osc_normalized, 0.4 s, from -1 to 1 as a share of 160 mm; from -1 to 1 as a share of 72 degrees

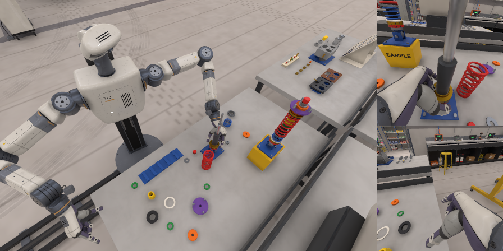R 595 -272 196, 20 57 -80, 94 -34 0, 72, tips 15 -12 123, 15 106 124, 6 43 74, -10 40 66, -21 39 60. L 476 396 95, 30 -57 -77, -88 -47 0, 46, tips 15 -5 125, 15 -89 125, 6 -44 74, -10 -40 66, -21 -39 60. Base. Camera 852 -33 987, -51 32 -80, 51 86 3

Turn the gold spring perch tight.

[0.000, 0.000, 0.000, 0.000, 0.000, 0.000, -0.50, 0.000, 0.000, 0.000, 0.000, 0.000, 0.000, 0.000, 0.000, 0.000, 0.000, 0.000, 0.000, 0.000, 0.000, 0.000, -0.004, -0.001, 0.003, 0.001, 0.002, 0.229, 0.07, -0.001, -0.015, 0.000, 0.000, 0.012, 0.000, 0.000, 0.000, 0.000, 0.000, 0.000, 0.000, 0.000, 0.000, 0.000, 0.000, 0.000, 0.000]
